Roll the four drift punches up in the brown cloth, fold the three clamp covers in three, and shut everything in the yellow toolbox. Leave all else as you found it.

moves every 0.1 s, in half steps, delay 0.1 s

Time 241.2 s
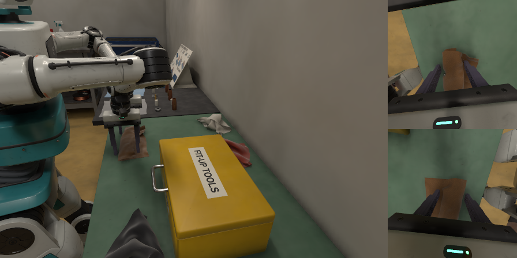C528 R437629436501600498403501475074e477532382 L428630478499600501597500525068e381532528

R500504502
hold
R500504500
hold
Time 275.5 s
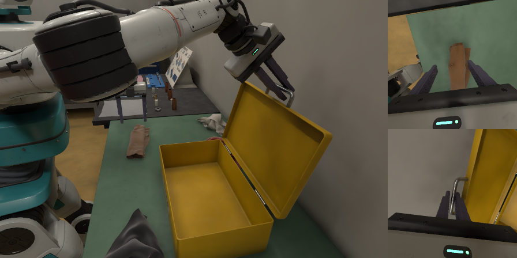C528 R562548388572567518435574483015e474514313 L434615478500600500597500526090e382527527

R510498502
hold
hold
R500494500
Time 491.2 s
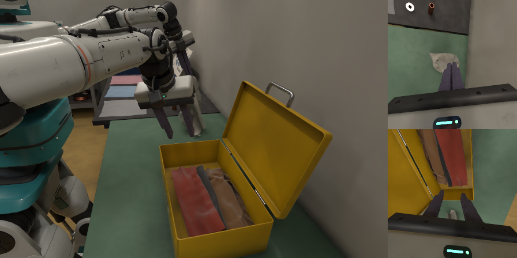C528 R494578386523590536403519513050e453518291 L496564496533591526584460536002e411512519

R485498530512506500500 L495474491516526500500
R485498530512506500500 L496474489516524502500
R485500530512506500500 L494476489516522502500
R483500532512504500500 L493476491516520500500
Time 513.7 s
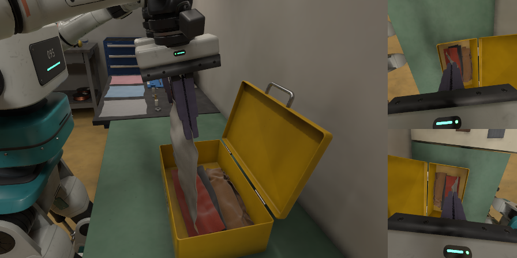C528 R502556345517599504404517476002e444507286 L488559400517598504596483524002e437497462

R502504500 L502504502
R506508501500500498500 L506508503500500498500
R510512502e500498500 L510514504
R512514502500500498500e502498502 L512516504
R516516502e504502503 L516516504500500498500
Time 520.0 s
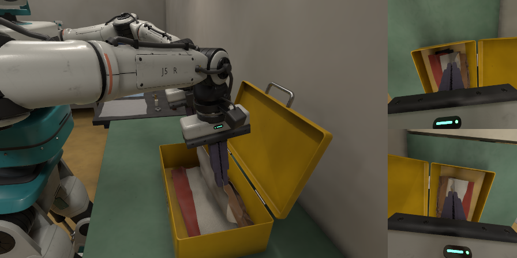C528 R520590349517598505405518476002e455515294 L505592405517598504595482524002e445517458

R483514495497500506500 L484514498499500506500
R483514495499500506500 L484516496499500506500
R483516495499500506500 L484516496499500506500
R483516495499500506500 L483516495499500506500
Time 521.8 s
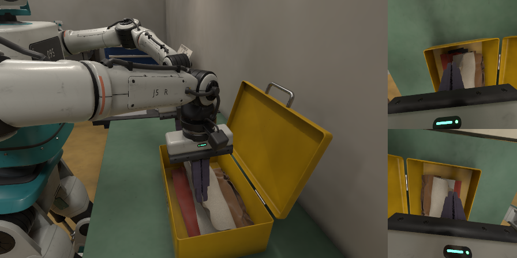C528 R509599347507600502403507476002e453518291 L495602402507600502597493524002e445521460

R498510498 L498512500
R498514498 L500514500
R498516500 L500516500
R500516500 L500516502
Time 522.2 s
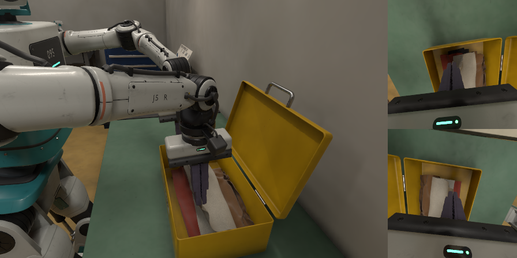C528 R508602347507600502403507476002e453519291 L495605402507600502597493524002e446522459

R506518501500500498500 L504516503500500498500
R510518502501500496500 L508516503501500496500
R510516502501500496500 L510514504501500496500
R512514502501500496500 L510512504501500496500
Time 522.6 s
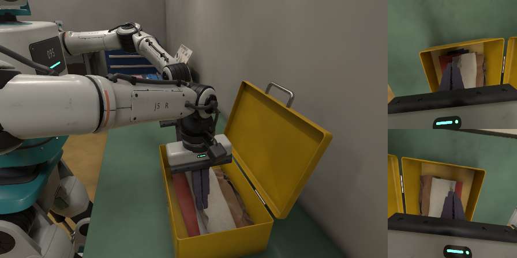C528 R509606347509600502403509476002e454521292 L496608402509600502597491524002e446524460

R512514502501500496500 L512512502501500496500
R514514502501500496500 L512512502503500496500
R516512502501500496500 L512512504503498496500
R516512504501500496500 L514510504501498496500
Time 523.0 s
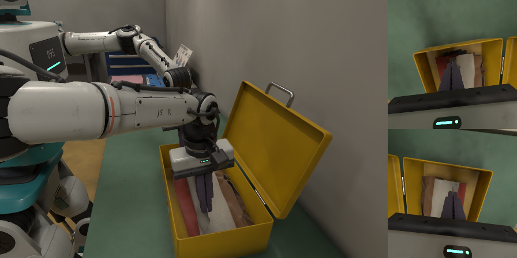C528 R512609348512599503404512476002e455522292 L499611403512599503596488524002e446525459

R516512504503500494500 L516510504501500496500
R516510504e503498505 L514508504501500496500
R516510502501500496500 L514508504501500496500
R516510504 L513508506501500496500
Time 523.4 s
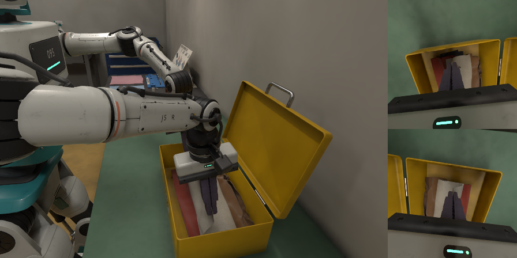C528 R516611349515599504404515476002e456523294 L502613404515599504596485524002e446527458

R516510504501500496500 L514508504501500496500
R516508502 L514506504503500496500
R514510502501500496500 L512506502
R514508504 L510506502500500498500
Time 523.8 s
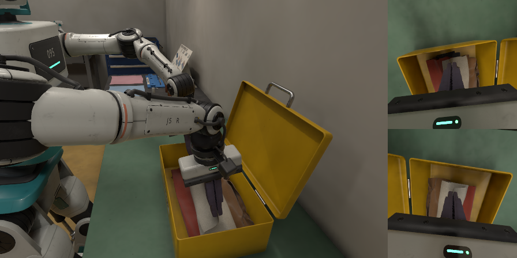C528 R519614349517598504405518476002e457524295 L505615404517598504595482524002e446528457

R512506504500500498500 L508504503
R508502501 L506502503500500498500
R504502499
L500500500
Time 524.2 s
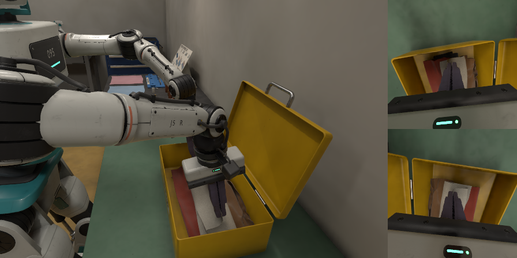C528 R521615350518598505405519476002e458525297 L506616405518598504595481524002e446529457

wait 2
R502500500500500500510
R506500501500500498513
R508502503
R512502504500500498524
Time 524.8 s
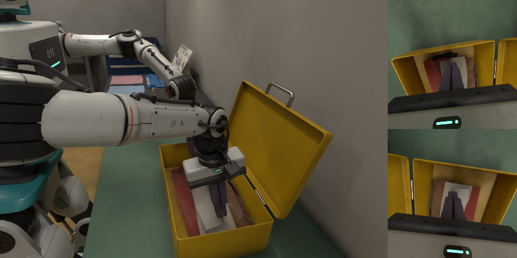C528 R522615350519598505405520476002e459525297 L506615405519598504595481524002e446529457

R514502502
R516500504500500498512
R516500504
R516500504500500498507
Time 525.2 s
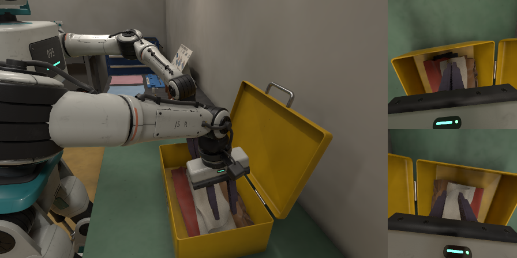C528 R525615351520598505405521476035e460526298 L506615405519598505595481524002e446529457

R514498504
R512498504500500498500
R510498504
R508496501500500498504
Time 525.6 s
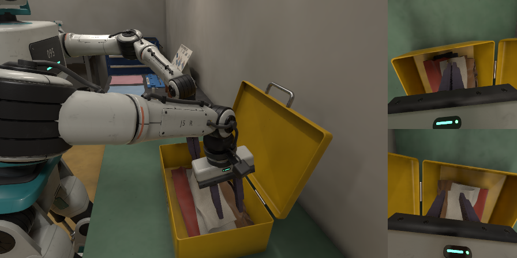C528 R528615352521598505405522476042e461526300 L506615405519598505595481524002e446529457

R506488501
R504478501502500498503
R504466501503500496500
R504456501501500496503e493476495
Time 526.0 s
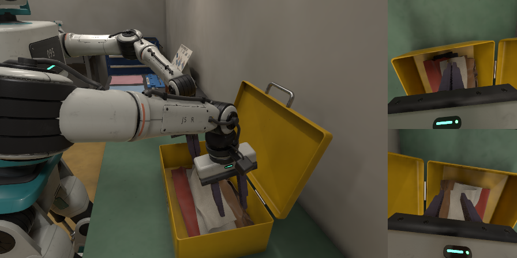C528 R529612352522597506406523476049e461525300 L506615405519598505595481524002e446529457

R502448502501500496500 Le501496496
R498444502501500496503
R498440500501500496500
R498440500501500496503
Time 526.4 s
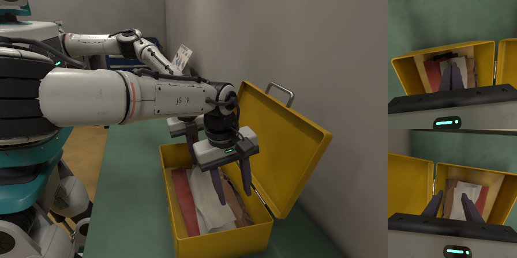C528 R530601352526596507406526477055e458520298 L506615405518598505595481524002e446528456

R498442502501500496500
R500442502501500494500
R500440502501500494500
R499440504501500496504e490472498
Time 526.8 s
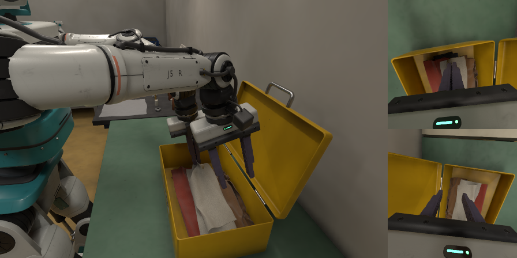C528 R529588353530595507408530477058e456516295 L506616405518598505595481524002e446528456

R501440504503500496500
R503442505503500494500
R502448502501500494500
R501452504501500496500
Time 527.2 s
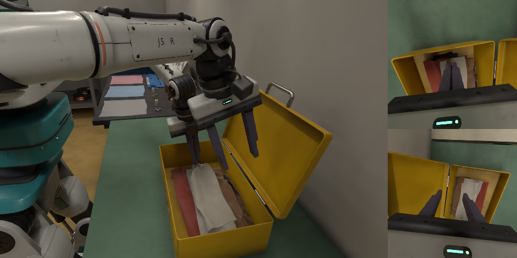C528 R530574353533594509409534477062e454511294 L506615405518598505595481524002e446528456

R501462504501500496500
R501474504501500496503
R502488500
hold
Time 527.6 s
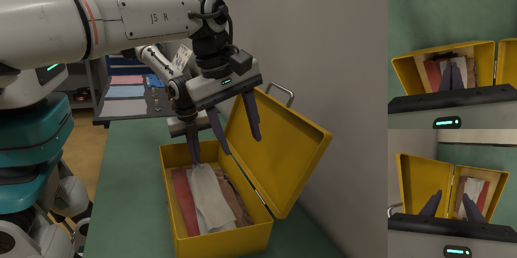C528 R530566354537593509410538478062e453509294 L506616405518598505595481524002e446528456

hold
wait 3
L500500500500500500510
L502500500500500500505
L502502500500500500511
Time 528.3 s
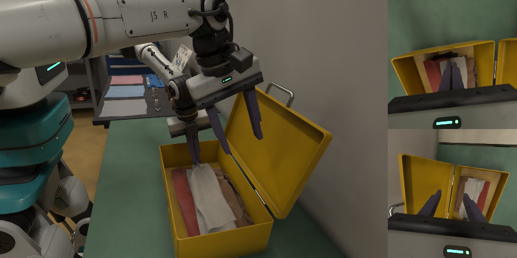C528 R530565354537593509410538478065e453509295 L506615405519598505595481524002e446528456

L502502500
L502500500500500500522
L502500500
L504500501500500500510
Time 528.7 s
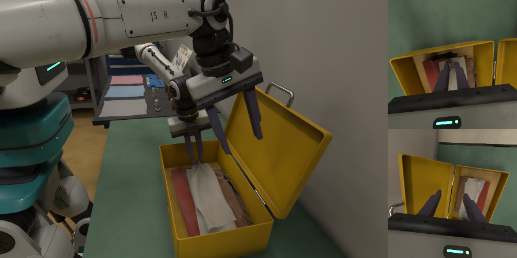C528 R530565354537593509410538478065e453509295 L507616405518598505595481524025e446529456

L504500501
L504500501500500500509
hold
L502500500500500500504
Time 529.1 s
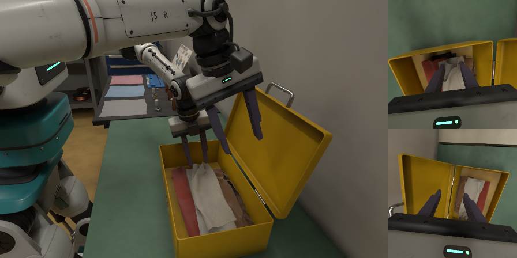C528 R530565354537593509410538478065e453509295 L508616405518598505595481524044e446529456

hold
L502496500
L500486500
L500474500500500500504
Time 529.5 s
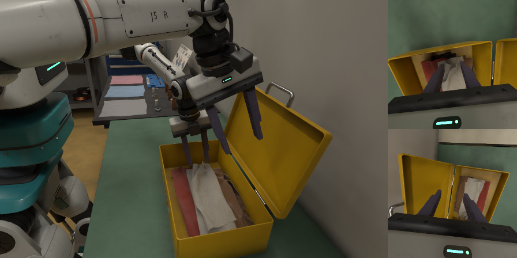C528 R530565354537593509410538478065e453509295 L508615405518598505595481524048e446529455

L500464502
L500456502500500500503
L498450502500500498500e497466506
L498446500e495464505
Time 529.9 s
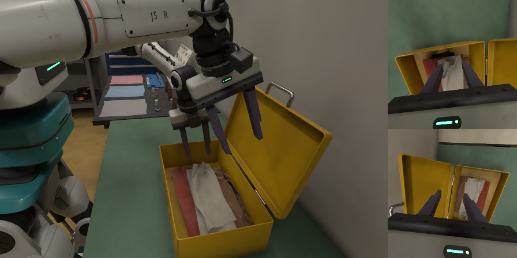C528 R530565354537593509410538478065e453509295 L508608405519598504595481524055e446525457

L496444501e495466505
L493446503500500500505
L493448503500500498500
L491448503500500498504
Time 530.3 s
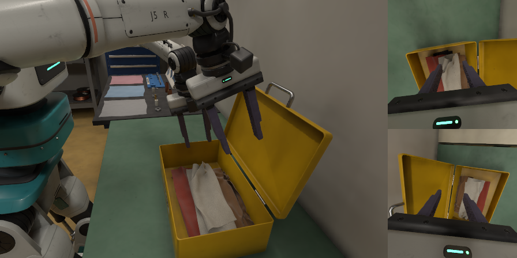C528 R530565354537593509410538478065e453509294 L507595406520598505595480524060e445517459

L490446502
L489450506500500502504
L487456506
L487464506e493474503
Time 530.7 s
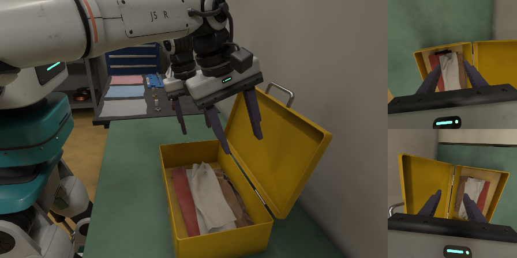C528 R530565354537593509410538478065e453509294 L505584407521598504595479523068e443511461

L489472504
L493484503
L498494502
L500498500502500500503
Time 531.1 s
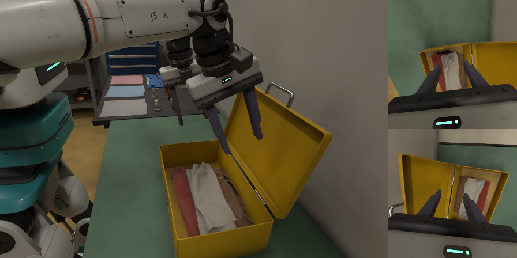C528 R530565354537593509410538478065e453509294 L503577408520598504595479523068e442507463

L500500500
hold
hold
hold
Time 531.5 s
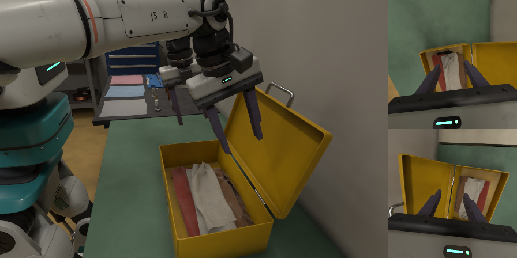C528 R530565354537593509410538478065e453509294 L502577408520598505595479523071e442507463

hold
L502506500500500500494
L506514501498500500484
L510522504
L511530506500500502484
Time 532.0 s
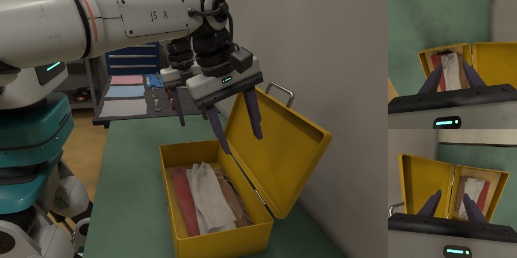C528 R530565354537593509410538478065e453509295 L503579408520598504595479523054e442508463

L512534504
R500500500 L510538502500500500491
L512538504
L512538504500500500493
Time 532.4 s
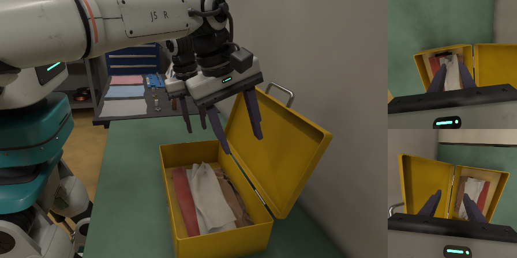C528 R530565354537593509410538478065e453509295 L506587409519598505595480524036e444513462

L510538504
L510540504500500500496e505518493
L510538502e504514490
L508538499500500500496
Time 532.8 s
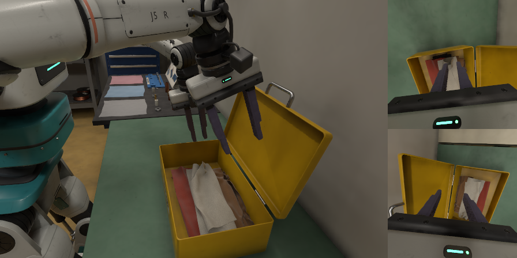C528 R530565354537593509410538478065e453509295 L508596410519598505595480524025e445517461

L508540501
L508540501
L508540501
L506540499
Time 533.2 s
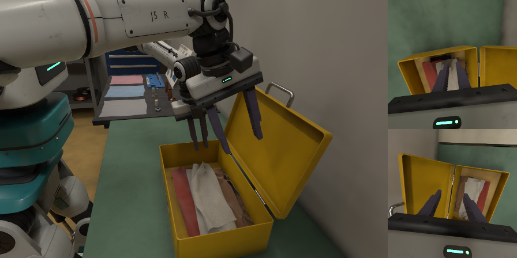C528 R530565354537593509410538478065e453509295 L510605410519598505595481524021e446523459

L507538497
L505538497500500500497
L503534492500500500497
L504530488
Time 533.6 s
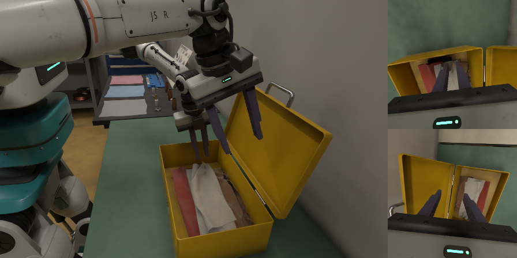C528 R530565354537593509410538478065e453509295 L511614409518598505595481524021e446529457

L504524490
L503516492
L501508496
hold
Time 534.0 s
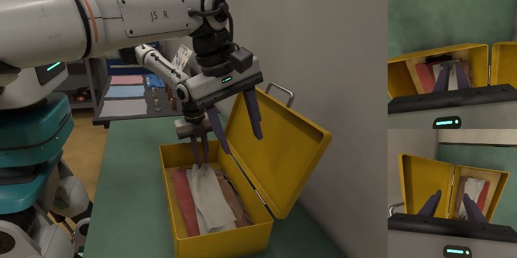C528 R530565354537593509410538478065e453509295 L512618407519598505595481524018e446533454

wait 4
L500500500500500500494
hold
L498500498
hold
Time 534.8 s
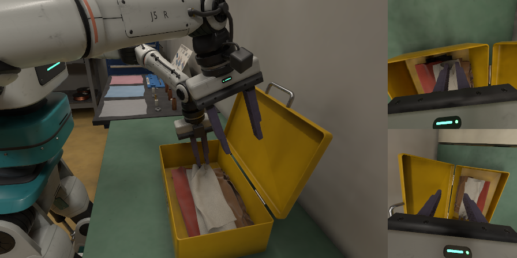C528 R530565354537593509410538478065e453509295 L512618407519598505595481524012e446533454

L498500500500500500496
hold
L500500500
hold
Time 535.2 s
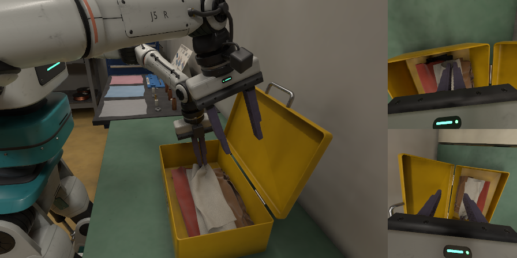C528 R530565354537593509410538478065e453509295 L511618407519598505595481524006e446533454

L500500498500500500495
hold
L498502500
hold
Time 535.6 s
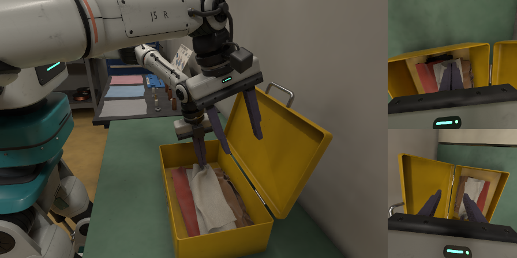C528 R530565354537593509410538478065e453509295 L511618407519598505595481524001e446533454

hold
hold
hold
hold
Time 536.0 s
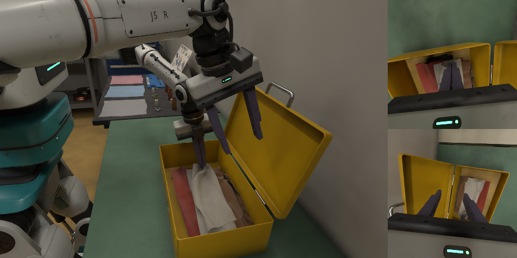C528 R530565354537593509410538478065e453509295 L511619407519598505595481524001e446533454

hold
hold
hold
hold
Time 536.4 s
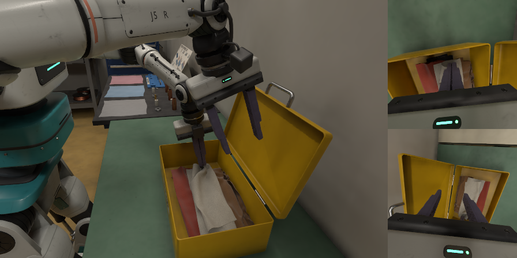C528 R530565354537593509410538478065e453509295 L511619407519598505595481524001e446533454

hold
hold
hold
hold
